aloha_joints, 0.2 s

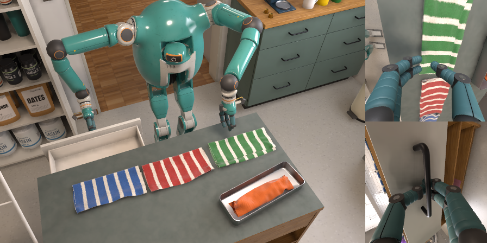R joints 33 97 -112 112 -74 -59 -16, 253 -519 769, 84 0 -54, -54 0 -84, 0, tips 0 -2 142, 12 1 144, -12 0 144. L joints 113 37 -108 73 -70 63 55, 582 85 966, 17 1 -99, 98 4 17, 17, tips 0 18 145, 12 -16 147, -12 -16 147. Torso joints 481. Base. Camera 1416 -427 2101, -62 22 -76, 34 94 -1
[1.973, 0.647, -1.885, 1.270, -1.227, 1.103, 0.960, 0.13, 0.000, 0.018, 0.145, 0.012, -0.016, 0.147, -0.012, -0.016, 0.147, 0.573, 1.691, -1.958, 1.950, -1.300, -1.037, -0.288, 0.00, 0.000, -0.002, 0.142, 0.012, 0.001, 0.144, -0.012, 0.000, 0.144, 0.481, 0.000, 0.000, 0.000]

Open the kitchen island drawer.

[1.973, 0.647, -1.886, 1.272, -1.227, 1.102, 0.962, 0.13, 0.000, 0.017, 0.145, 0.012, -0.017, 0.147, -0.012, -0.017, 0.146, 0.569, 1.698, -1.958, 1.937, -1.314, -1.033, -0.266, 0.00, 0.000, 0.014, 0.131, 0.012, -0.013, 0.137, -0.012, -0.016, 0.136, 0.481, 0.000, 0.006, 0.000]
